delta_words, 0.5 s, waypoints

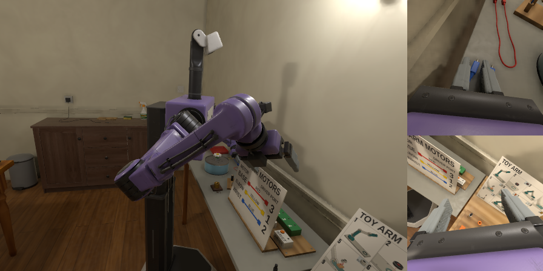R 196 222 517, 60 67 44, 77 -33 -55, 94. L 329 644 1516, 34 51 -79, -92 0 -40, 22. Base. Camera 1442, 2 28 96, 100 -6 0

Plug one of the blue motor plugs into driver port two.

R right 0 L down 1 tipaway 0 close 22 B500500500
